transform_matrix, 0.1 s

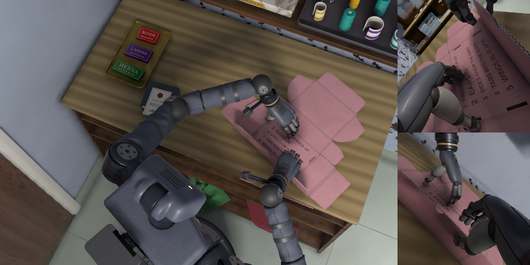R 504 -60 72, 34 11 -94, 88 31 35, 28, tips 16 25 124, 21 68 125, 5 68 125, -12 68 122, -27 68 109. L 611 61 15, 2 -1 -100, -13 99 -1, 89, tips 15 7 124, 21 -98 125, 4 -96 124, -12 -99 122, -28 -99 105. Base. Camera -53 -334 1749, 23 31 -92, 74 -67 -4
right matrix: -0.325 0.884 0.336 0.504 0.946 0.305 0.112 -0.060 -0.003 0.354 -0.935 0.072; gripper: 0.028; thumb: 0.016 0.025 0.124; index: 0.021 0.068 0.125; middle: 0.005 0.068 0.125; ring: -0.012 0.068 0.122; little: -0.027 0.068 0.109
left matrix: -0.991 -0.134 0.018 0.611 -0.134 0.991 -0.012 0.061 -0.016 -0.014 -1.000 0.015; gripper: 0.089; thumb: 0.015 0.007 0.124; index: 0.021 -0.098 0.125; middle: 0.004 -0.096 0.124; ring: -0.012 -0.099 0.122; little: -0.028 -0.099 0.105
base: 0.000 0.000 0.000

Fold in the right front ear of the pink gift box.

right matrix: -0.438 0.834 0.335 0.498 0.899 0.406 0.163 -0.086 0.000 0.372 -0.928 0.068; gripper: 0.038; thumb: 0.015 0.016 0.123; index: 0.020 0.070 0.125; middle: 0.004 0.070 0.125; ring: -0.012 0.071 0.122; little: -0.028 0.072 0.109
left matrix: -0.991 -0.134 0.000 0.610 -0.134 0.991 -0.001 0.064 0.000 -0.001 -1.000 -0.004; gripper: 0.088; thumb: 0.016 0.002 0.124; middle: 0.003 -0.102 0.126; ring: -0.012 -0.100 0.122
